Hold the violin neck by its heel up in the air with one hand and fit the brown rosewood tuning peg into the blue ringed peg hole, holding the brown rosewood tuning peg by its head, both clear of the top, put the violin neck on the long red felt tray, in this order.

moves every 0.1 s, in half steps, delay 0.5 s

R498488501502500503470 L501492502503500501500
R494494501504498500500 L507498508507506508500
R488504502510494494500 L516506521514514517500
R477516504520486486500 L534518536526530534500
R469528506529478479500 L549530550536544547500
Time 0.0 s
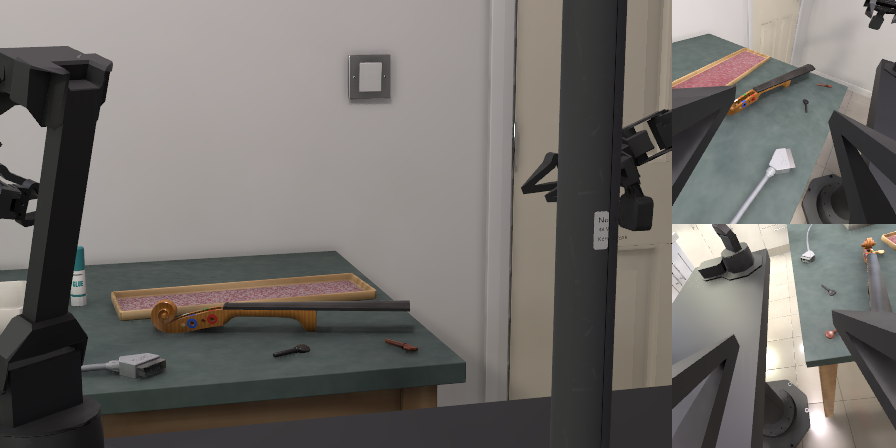C510 R568562617415541466463501593066 L418560591575531559559510420066

R465536506538472474500 L564536560546556557500
R461540504543468471500 L572540567552564560500
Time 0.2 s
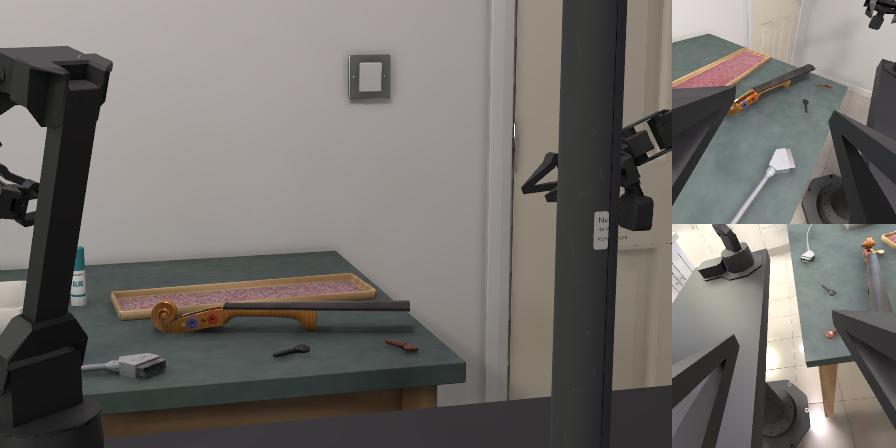C510 R568562617415541466463501593066 L418560591575531559559510420066

R458542503548464471500 L579542570557568560500
R456544504550460471500 L580544572558572557500
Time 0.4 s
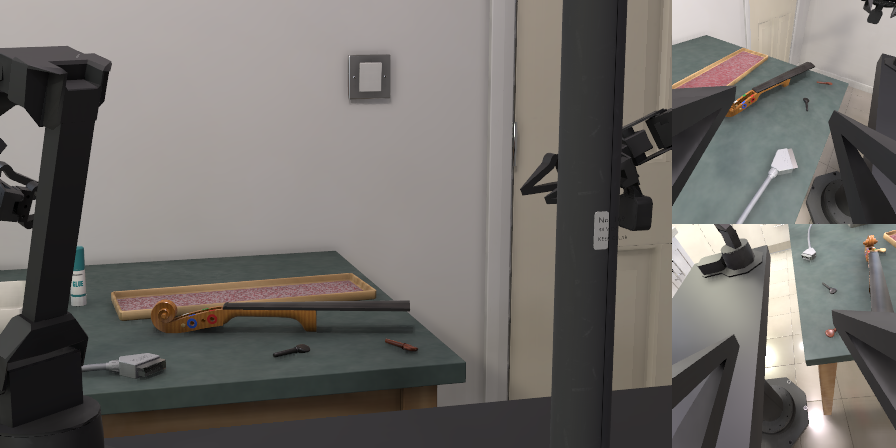C510 R567563617417543466462499592061 L420561592576532557555515418066

R455544505554458474500 L580544572560574553500
R453546506555456476500 L580542572562576552500
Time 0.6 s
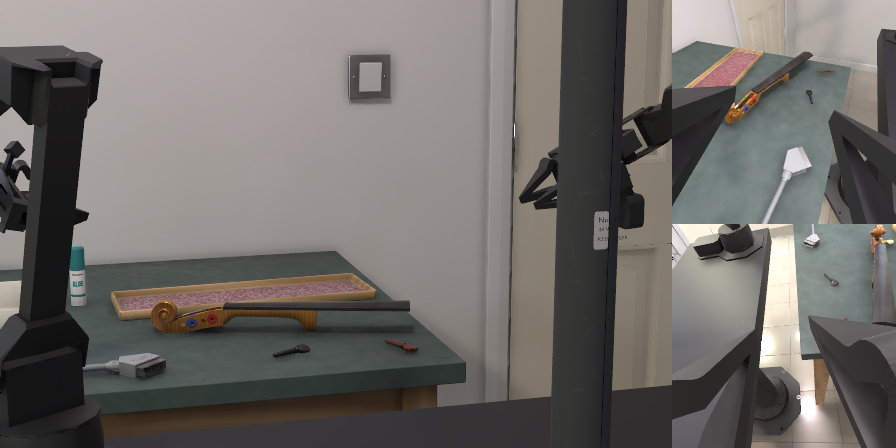C510 R565566617422551464456495590036 L424564595578537551542530414066

R452544504556454477500 L579542570564578549500
R450544505555450480500 L581542569565580546500
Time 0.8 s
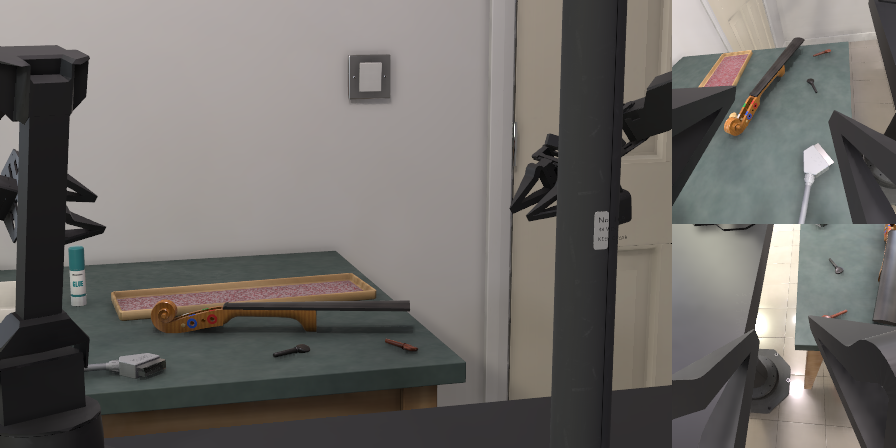C510 R563570617429561464448490585036 L429567600579543543521547414066

R450542505556448482500 L582542571566584543500
R448542506557448484500 L582542571565586541500
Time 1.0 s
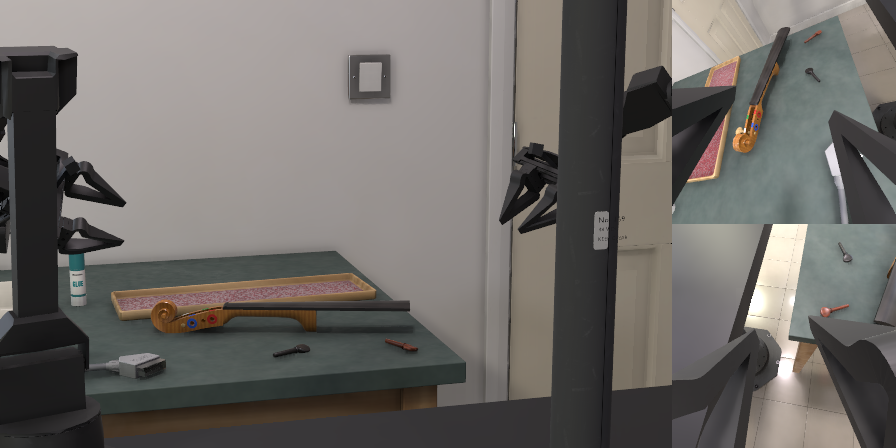C510 R560574617439571465438484577036 L435571605580550534496561421066

R448542506558446485500 L580540572565588537500
R447542505559444487500 L580540572565588534500
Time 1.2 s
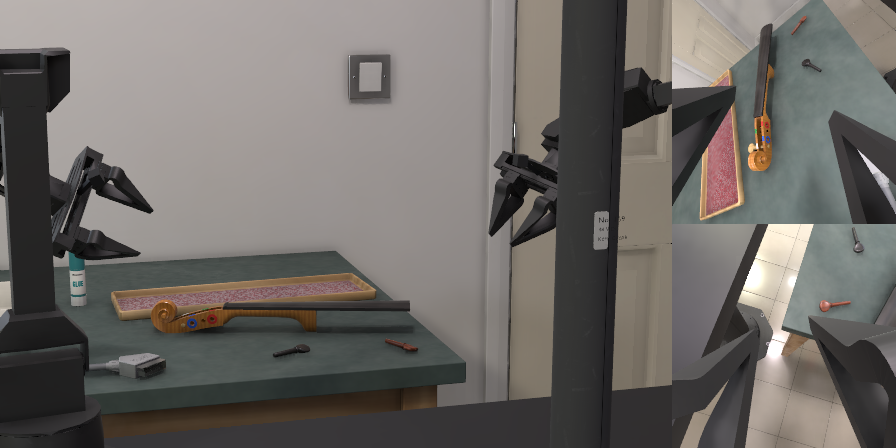C510 R557578617448580469428479566036 L441575610579556526472570435066

R446542506560442489500 L580540572566590531500
R445542504559440490500 L581538574567592529500
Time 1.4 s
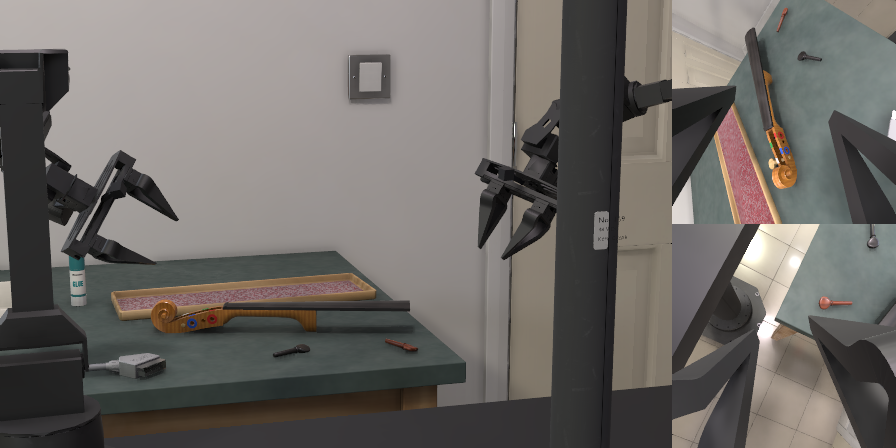C510 R554582617457587475419475553036 L447579615576562519451575456066

R446544506559438490500 L583538573566594527500
R447548505557434491500 L582536571565596525500
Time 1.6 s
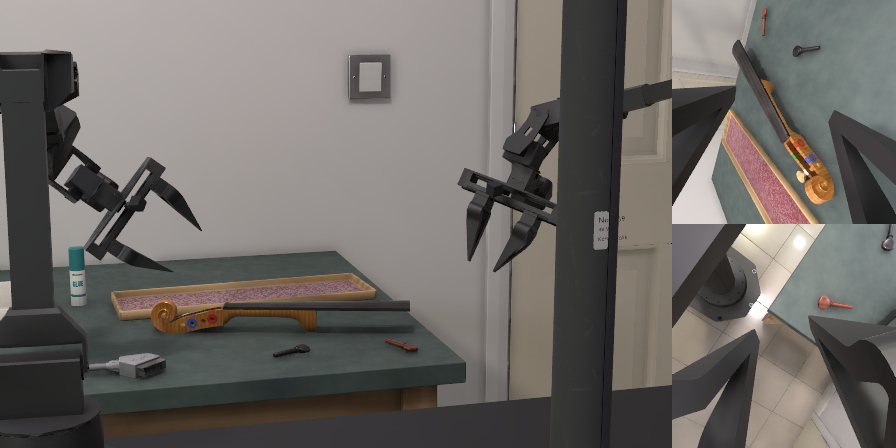C510 R551586618465592482411473537036 L453583620573567513435574482066

R449548504558434492500 L582536568564598524500
R447544505557434495500 L581534569563600522500
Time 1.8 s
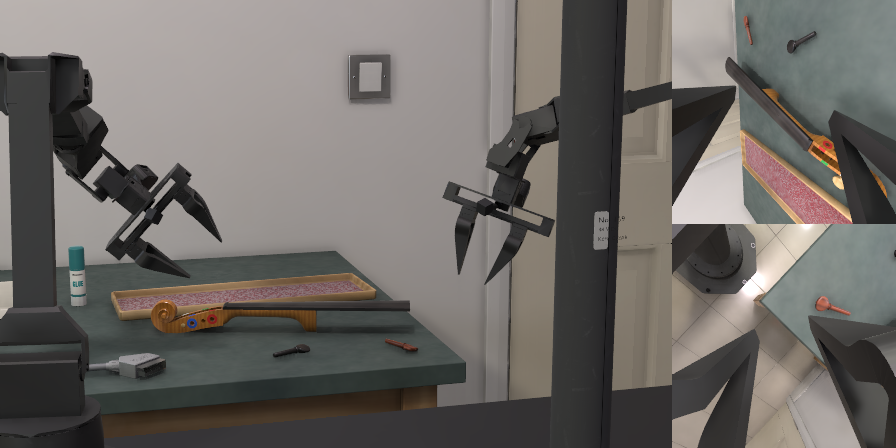C510 R547590618471595492406473519036 L458586625569572507427568511066

R449540504553436495500 L579532566560596521500
R455538502546442497500 L572530562556590517500
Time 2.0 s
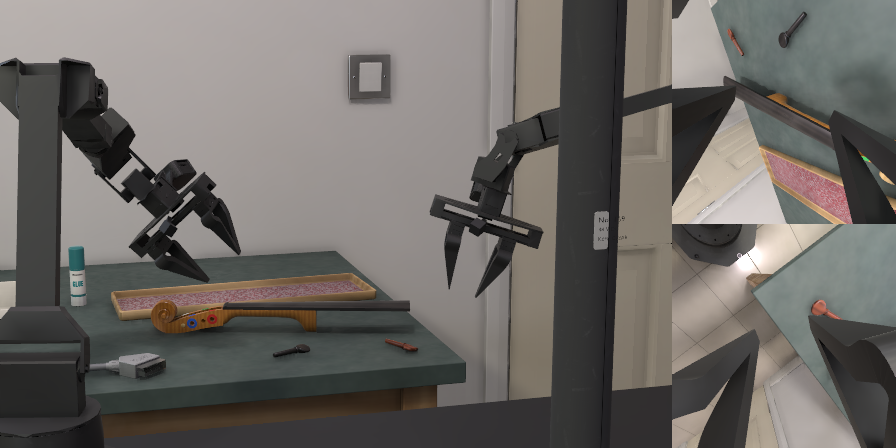C510 R544595618475597502403475499036 L464590630564577503429558541066

R463532500537452497500 L563524554546576513500
R470524501530462499500 L550516543537560509500
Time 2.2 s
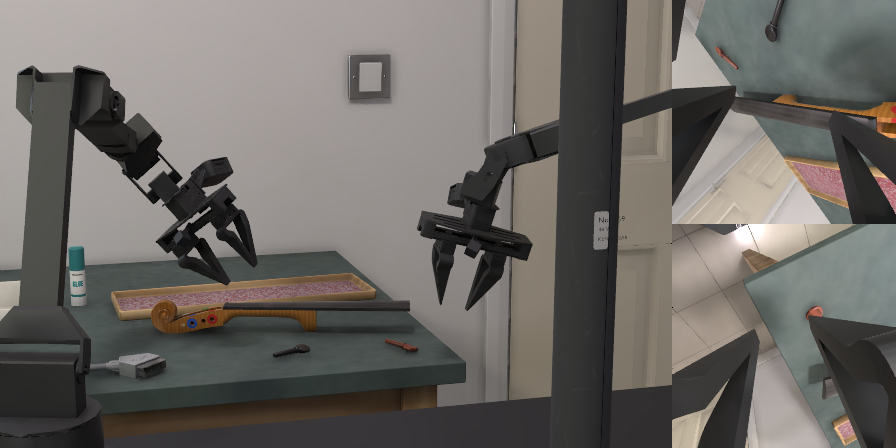C510 R541599619477597512404480479036 L470594635559581500440544567066

R479514500521472500500 L536506530526540506500
hold
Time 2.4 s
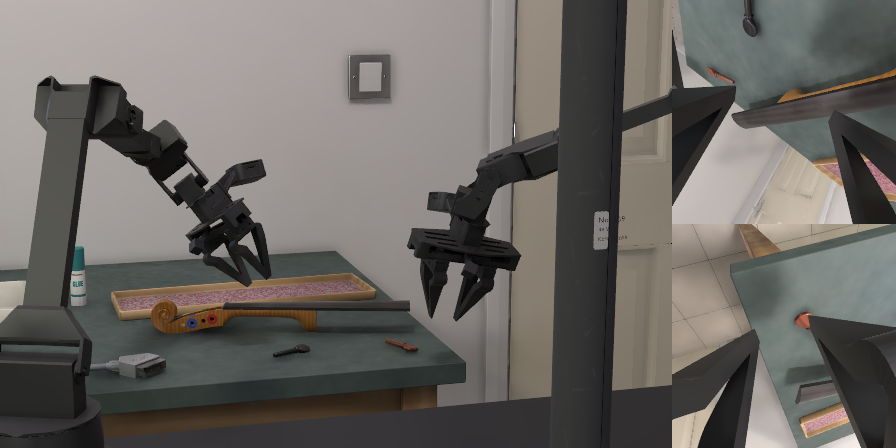C510 R537603619475594522409486460036 L476597641554584499459528587066

hold
hold
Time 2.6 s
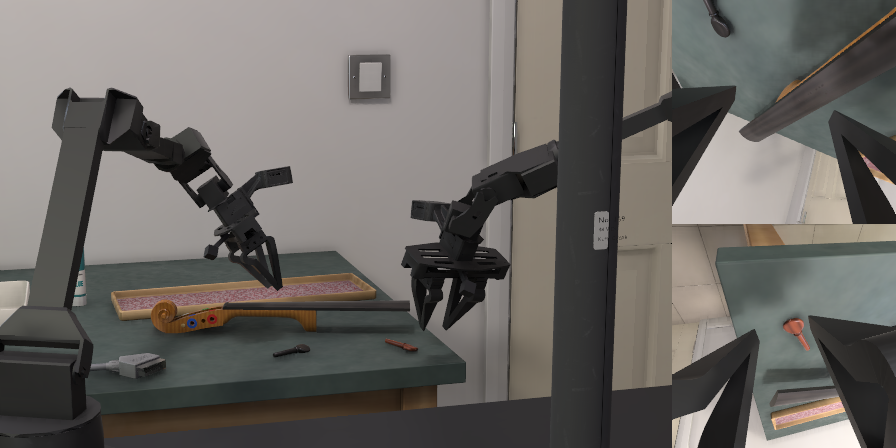C510 R534606619473592530416493445036 L481600645549587498480513597066

R494496501 L508486507504502500500
R485494518499498507500 L527494508506506503500
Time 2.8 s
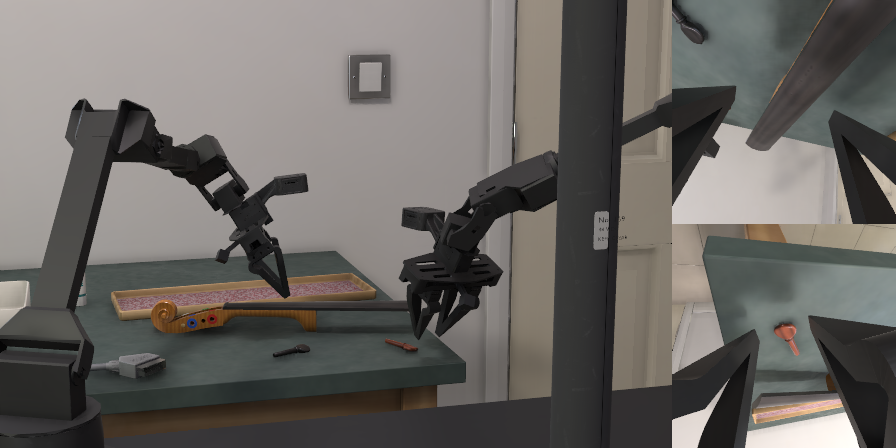C510 R532608619470589534422498437036 L484603648546589499496504600066

R472494536497498511500 L546506508506508506500
R464496550494500515500 L554530506505510509500
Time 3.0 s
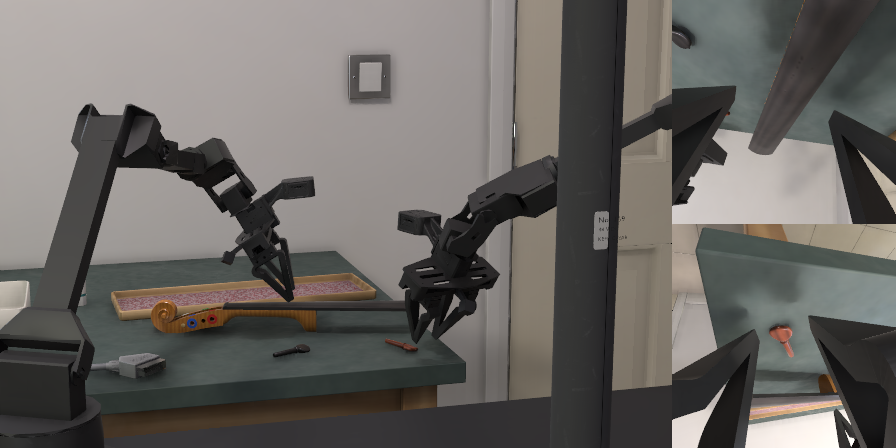C510 R531609619469588535425500434036 L486604649545589499501501600066

R463502553494500515500 L550550504504508507500
R473514538 L534558504
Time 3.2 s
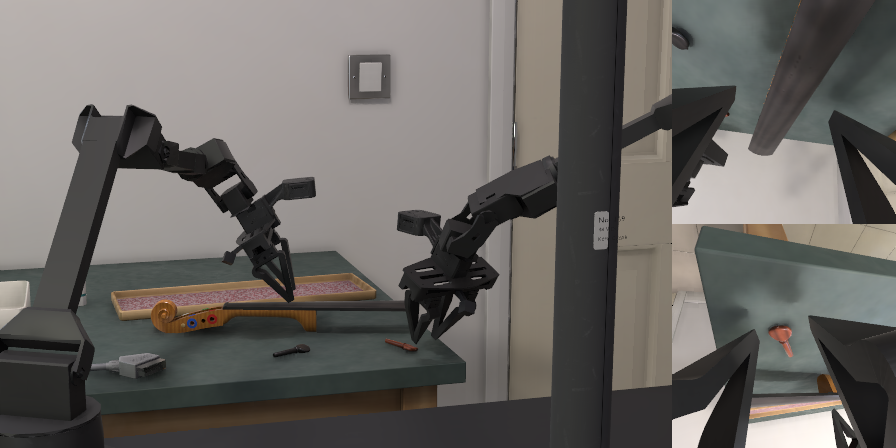C510 R531609620469588535425500434036 L486604649545589499502500600066

R484524525497500506500 L522552506
R491518512 L513530506
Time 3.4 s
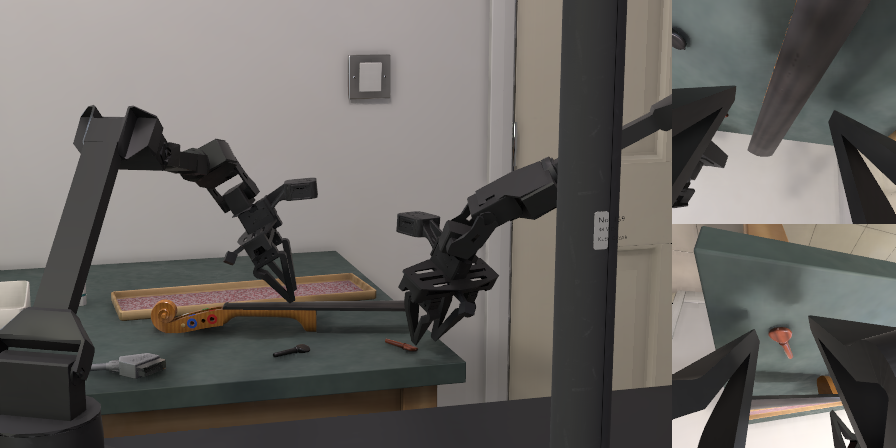C510 R530610620469588534426500433036 L487604650544590499503500600066

R492506507
L507502501
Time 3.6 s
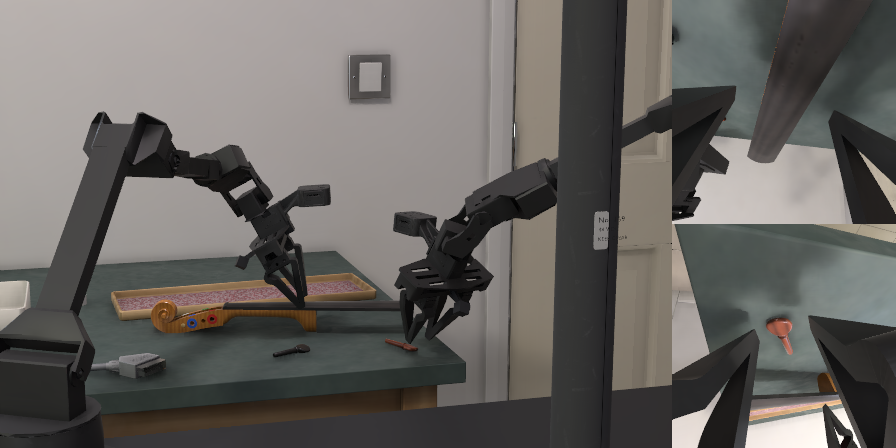C510 R528611624466588533426497433036 L491608650542591498505500600066

L505496502
R494498506502500503464 L505494502502500499460
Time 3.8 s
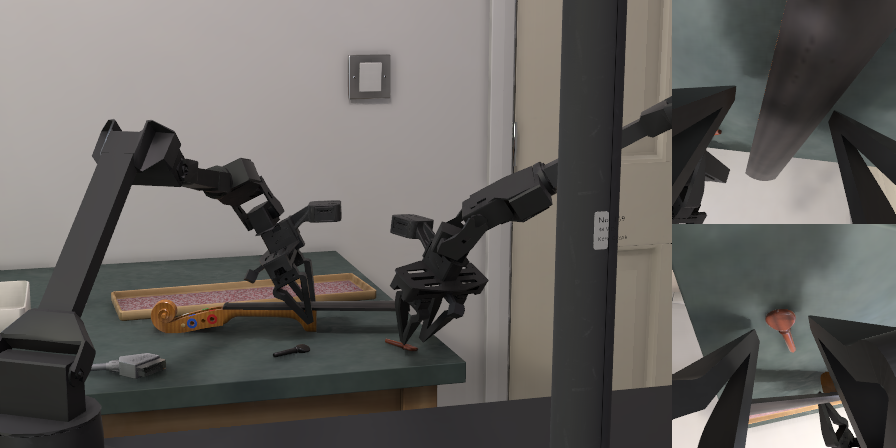C510 R527613626465588532426494433036 L493613650540591498507500600066

L505494502502500499460
L504494500501500497460
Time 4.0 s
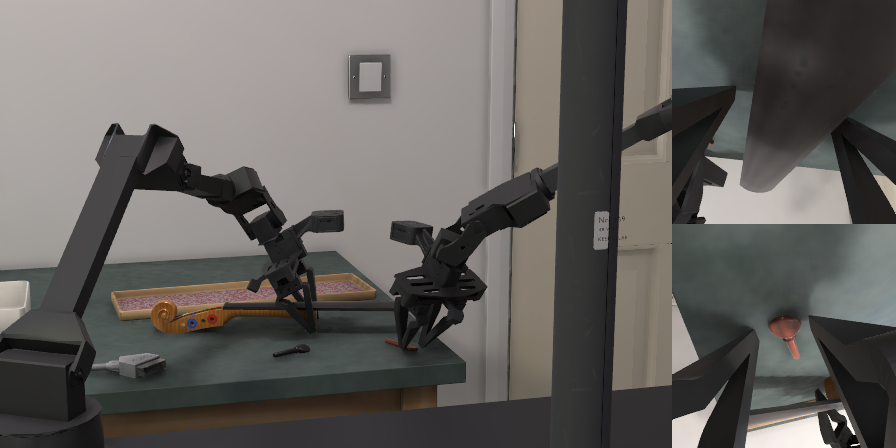C510 R527615627464588531426494433037 L494616650540592499507499600066

L504494500501500497490
L504494500501500497490
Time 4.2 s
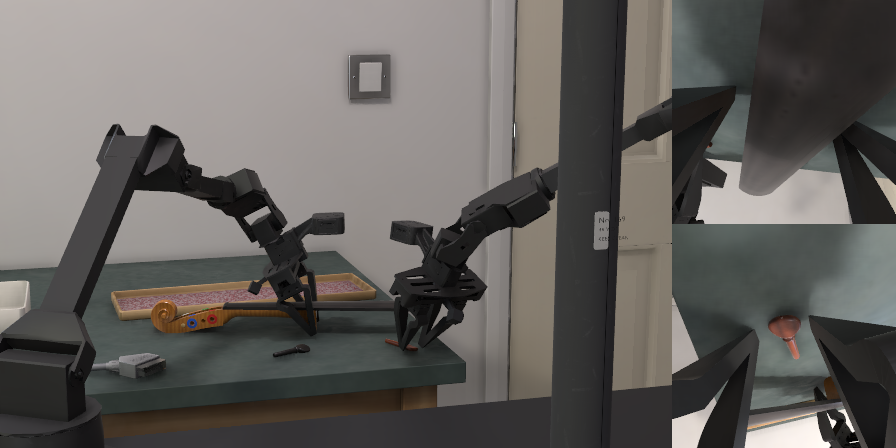C510 R527615627464588531426494433037 L494617650540592499507499600066

L504494500502500499490
R496492500 L505488502
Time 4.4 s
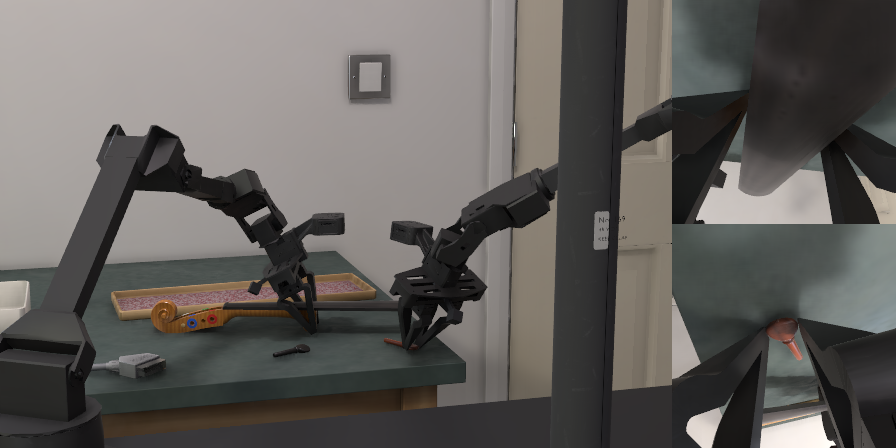C510 R527615627464588531426494433021 L494617650540592499507498600031

R493474499501500506500 L507464508507500496500
R488452500502500508500 L508434514511500496500
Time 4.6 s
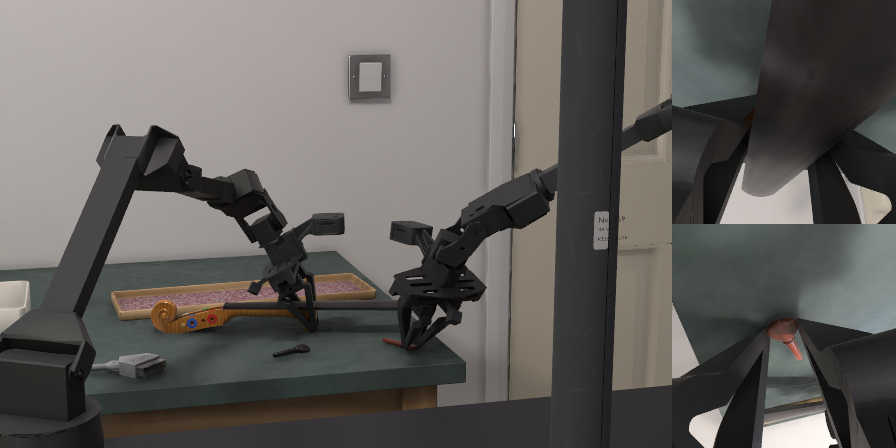C510 R526615627464588532426493433021 L494617650540591499507498600027

R488438500503500510500 L506410515513500495500
R489424501503498510500 L506384515513498495500
R488406502505494509500 L505360518514488492500
R486392508507488508500 L505342520514476488500
R485390511509482504500 L502354524513464486500
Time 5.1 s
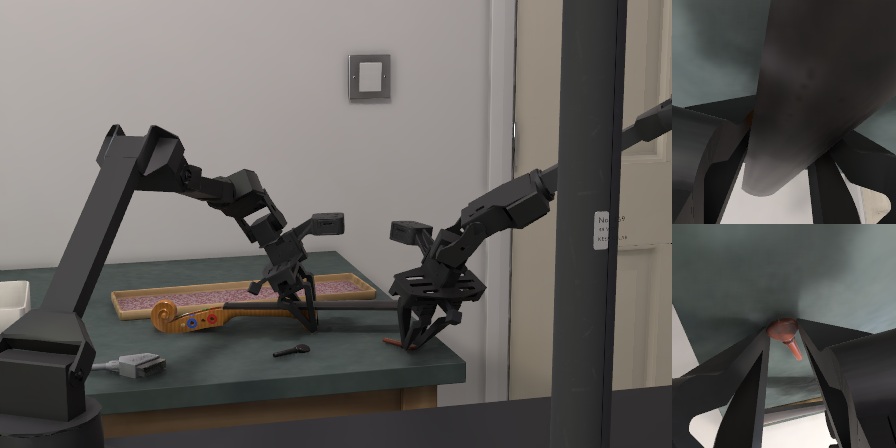C510 R526615628464588532426493433021 L494617650540591499507498600027

R486396515511476503500 L499378526510456485500
R486404515513474502500 L498400529509452483500
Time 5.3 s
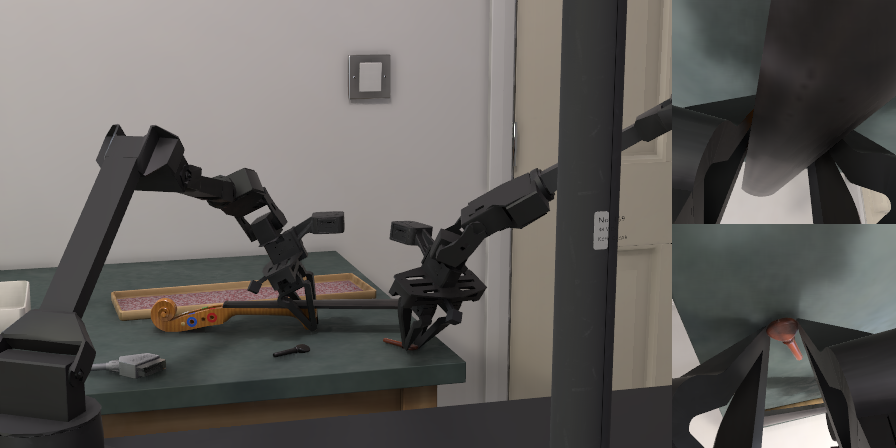C510 R527615627465588531426494433021 L494616650540592498507499600027

R488414516513472499500 L497414527509450483500
R488436516511472496500 L499418526509450483500
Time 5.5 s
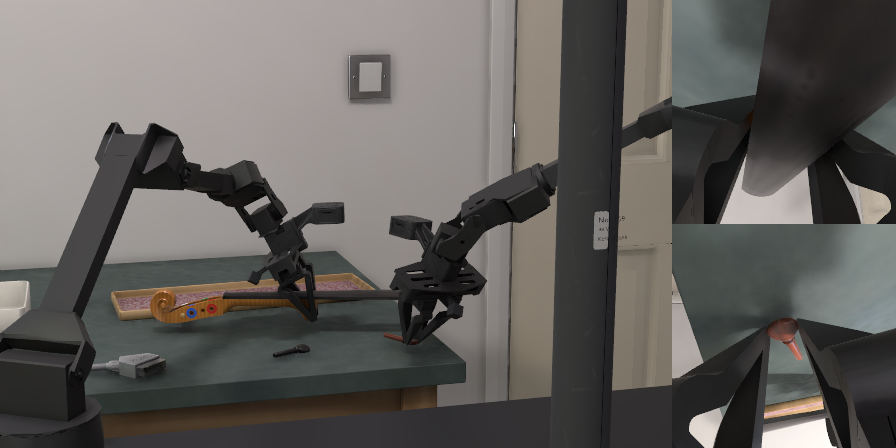C510 R527612627465588531427495432021 L494611651540591499504499600027

R490454515510472494500 L500418525510450485500
R490456515510472494500 L499416523510450485500
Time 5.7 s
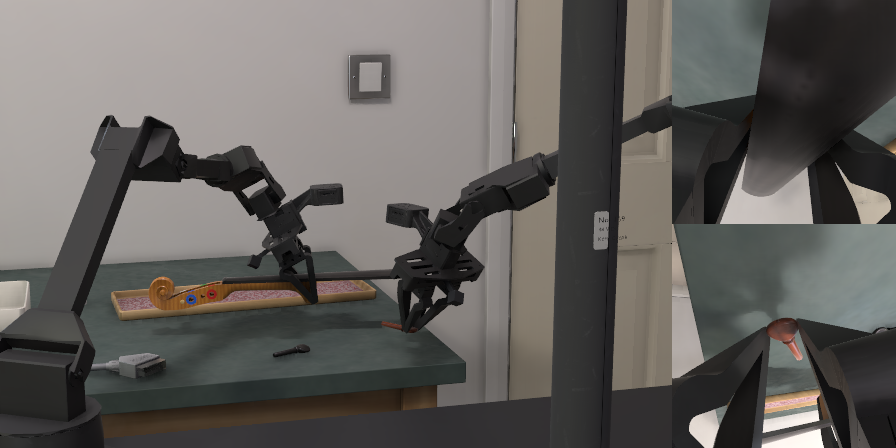C510 R526608628465588531431497428021 L494605652542591503494500600027

R492458514512472493500 L499416523510450485500
R490456515511472491500 L499416523510450485500
